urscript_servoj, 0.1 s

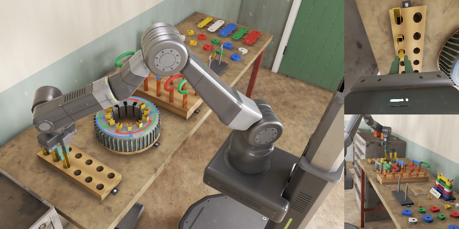R joints -44 54 59 0 67 44, 562 391 92, 0 0 -100, 0 -100 0, 13. Torso joints 431. Base. Camera -65 776 891, 37 -64 -67, -84 -54 5
servoj([-0.7645, 0.9455, 1.0266, -0.0021, 1.1694, 0.7639])
rq_move(225)
set_torso([0.431])
set_base([0.000, 0.000, 0.0000])

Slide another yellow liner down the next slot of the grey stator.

servoj([-0.7650, 0.9314, 1.0232, -0.0020, 1.1862, 0.7644])
rq_move(232)
set_base([0.000, 0.000, 0.0002])
